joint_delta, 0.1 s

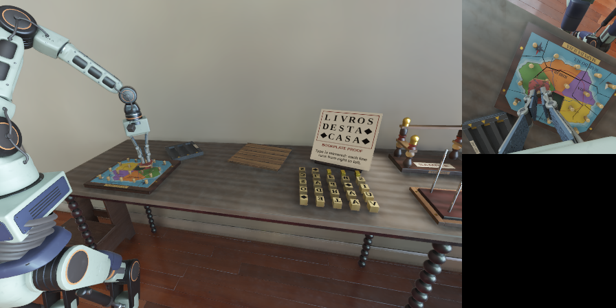R joints -2 38 -49 117 41 43 86, 365 -265 86, 0 -1 -100, -36 93 -1, 11. Torso joints 336. Base. Camera -556 -602 488, 91 -5 -42, -9 -99 -7

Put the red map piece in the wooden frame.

R440521483488528519642496 B500500500
